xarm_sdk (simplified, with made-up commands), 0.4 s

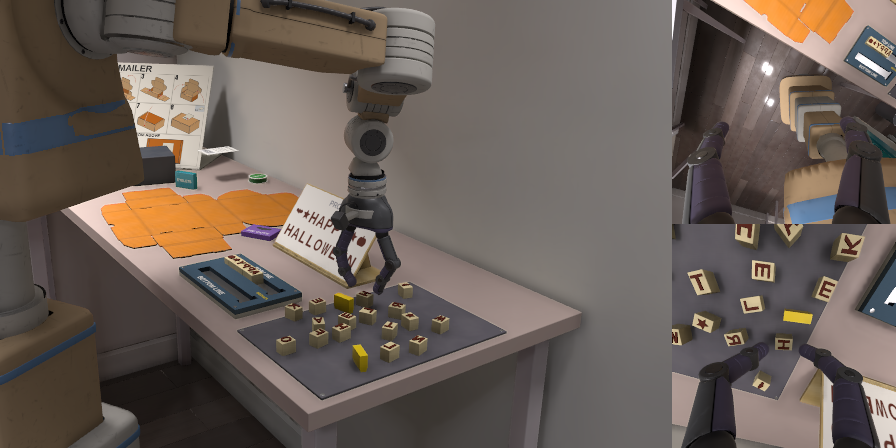R 387 -381 42, 0 0 -100, 19 98 0, 35, tips 0 -26 146, 0 25 147. L 282 202 368, 0 0 -100, 0 -100 0, 126, tips 0 75 146, 0 -74 147. Base. Camera -636 -821 515, 85 41 -32, 44 -90 1
right.set_servo_cartesian([386.7, -381.3, 41.9, -179.8, 0.0, 169.2])
right.set_gripper_position(233)
right.move_thumb(0.0, -25.8, 145.7)
right.move_index(0.0, 25.3, 146.6)
left.set_servo_cartesian([282.0, 202.4, 368.5, 180.0, 0.1, 0.1])
left.set_gripper_position(850)
left.move_thumb(0.0, 74.6, 146.0)
left.move_index(0.0, -74.1, 146.5)
base.move(0.0, 0.0, 0.0)

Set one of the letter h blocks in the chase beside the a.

right.set_servo_cartesian([387.5, -381.4, 21.7, -179.8, 0.0, 169.3])
right.set_gripper_position(159)
right.move_thumb(0.0, -20.1, 145.7)
right.move_index(0.0, 18.5, 146.7)
left.set_servo_cartesian([282.1, 202.2, 368.5, 179.9, 0.0, 0.1])
